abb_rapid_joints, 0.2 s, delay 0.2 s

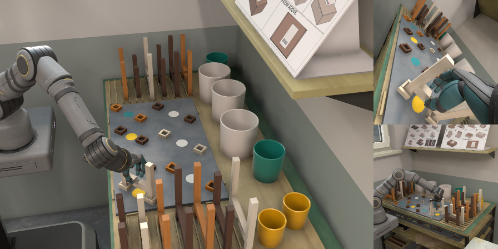R joints 35 42 -22 84 59 74 -124, 437 -277 82, 7 2 -100, 71 70 7, 24, tips 13 21 105, 20 57 105, 5 57 105. Torso joints 509. Base. Camera 410 -1181 929, 16 79 -59, 98 -20 -1
MoveAbsJ [35.2,42.1,-21.8,83.8,58.8,73.9,-124.4], vmax, fine, tool0;
g_MoveTo 24.1;
Set_thumb [12.7,20.7,104.7];
Set_index [20.4,57.5,105.3];
Set_middle [4.9,57.3,105.3];
Set_torso [508.6];
Set_base [0.0,0.0,0.0];

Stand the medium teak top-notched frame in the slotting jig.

MoveAbsJ [29.8,29.2,-22.9,86.2,54.6,76.1,-111.8], vmax, fine, tool0;
g_MoveTo 24.4;
Set_thumb [12.9,20.4,104.7];
Set_middle [4.9,57.7,105.3];
Set_base [0.0,-0.1,0.0];
